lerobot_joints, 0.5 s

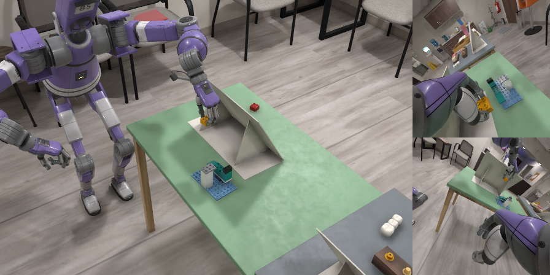R joints 115 69 -76 94 116 -70 -54, 517 -277 831, 0 0 -100, 27 96 0, 36, tips 15 21 124, 24 73 126, 6 72 125, -10 40 66. L joints 141 47 -98 82 74 -67 45, 680 258 918, 0 0 -100, -99 -12 0, 26, tips 15 -27 124, 23 -68 125, 6 -67 125, -10 -43 55. Torso joints 262. Base. Camera 1753 -422 1913, -64 41 -65, 54 84 -1
{"right_j1.pos": 114.9, "right_j2.pos": 69.3, "right_j3.pos": -75.8, "right_j4.pos": 94.4, "right_j5.pos": 115.6, "right_j6.pos": -70.5, "right_j7.pos": -54.2, "right_grip.pos": 37, "right_thumb_x.pos": 14.7, "right_thumb_y.pos": 21.4, "right_thumb_z.pos": 124.3, "right_index_x.pos": 23.9, "right_index_y.pos": 72.5, "right_index_z.pos": 125.9, "right_middle_x.pos": 6.3, "right_middle_y.pos": 72.3, "right_middle_z.pos": 125.3, "right_ring_x.pos": -9.9, "right_ring_y.pos": 40.2, "right_ring_z.pos": 66.0, "left_j1.pos": 141.3, "left_j2.pos": 46.8, "left_j3.pos": -97.8, "left_j4.pos": 81.7, "left_j5.pos": 74.3, "left_j6.pos": -67.2, "left_j7.pos": 45.4, "left_grip.pos": 27, "left_thumb_x.pos": 14.9, "left_thumb_y.pos": -27.1, "left_thumb_z.pos": 124.2, "left_index_x.pos": 22.9, "left_index_y.pos": -67.8, "left_index_z.pos": 124.6, "left_middle_x.pos": 5.7, "left_middle_y.pos": -67.5, "left_middle_z.pos": 124.6, "left_ring_x.pos": -10.4, "left_ring_y.pos": -42.9, "left_ring_z.pos": 55.4, "t1.pos": 261.9, "forward.pos": 0.0, "left.pos": 0.0, "turn_left.pos": 0.0}

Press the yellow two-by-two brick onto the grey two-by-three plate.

{"right_j1.pos": 114.9, "right_j2.pos": 69.3, "right_j3.pos": -75.7, "right_j4.pos": 94.2, "right_j5.pos": 115.7, "right_j6.pos": -70.6, "right_j7.pos": -54.4, "right_grip.pos": 38, "right_thumb_x.pos": 14.7, "right_thumb_y.pos": 20.7, "right_thumb_z.pos": 124.3, "right_index_x.pos": 23.9, "right_index_y.pos": 72.5, "right_index_z.pos": 125.9, "right_middle_x.pos": 6.3, "right_middle_y.pos": 72.7, "right_middle_z.pos": 125.4, "right_ring_x.pos": -9.9, "right_ring_y.pos": 40.2, "right_ring_z.pos": 66.1, "left_j1.pos": 140.2, "left_j2.pos": 46.9, "left_j3.pos": -97.8, "left_j4.pos": 82.1, "left_j5.pos": 73.4, "left_j6.pos": -66.5, "left_j7.pos": 46.1, "left_grip.pos": 11, "left_thumb_x.pos": 18.1, "left_thumb_y.pos": -57.5, "left_thumb_z.pos": 112.0, "left_index_x.pos": 21.3, "left_index_y.pos": -52.1, "left_index_z.pos": 119.7, "left_middle_x.pos": 5.3, "left_middle_y.pos": -52.1, "left_middle_z.pos": 118.7, "left_ring_x.pos": -10.6, "left_ring_y.pos": -42.1, "left_ring_z.pos": 56.2, "t1.pos": 261.7, "forward.pos": 0.5, "left.pos": -1.6, "turn_left.pos": 0.1}
